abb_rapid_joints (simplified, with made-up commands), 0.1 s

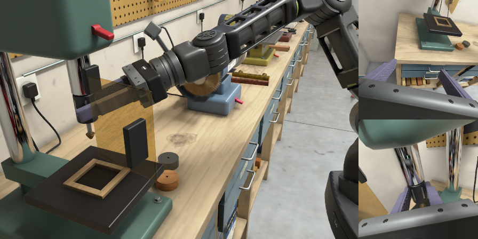R joints 21 19 43 104 55 -15 96, 706 -62 298, 91 32 -28, 33 -94 0, 38. L joints -10 -14 -34 126 36 44 86, 476 264 174, 61 -53 -59, -65 -76 2, 110. Torso joints 538. Camera 542 460 536, -1 -89 -45, -100 3 -2
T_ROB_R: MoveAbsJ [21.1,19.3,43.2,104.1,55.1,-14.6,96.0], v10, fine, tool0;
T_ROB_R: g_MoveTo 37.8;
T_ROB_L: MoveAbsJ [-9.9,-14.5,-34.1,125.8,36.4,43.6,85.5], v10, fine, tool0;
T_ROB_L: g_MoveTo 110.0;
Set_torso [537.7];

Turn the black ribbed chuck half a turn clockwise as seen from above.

T_ROB_R: MoveAbsJ [13.0,19.7,39.0,104.6,58.9,-26.6,97.4], v400, fine, tool0;
T_ROB_R: g_MoveTo 0.0;
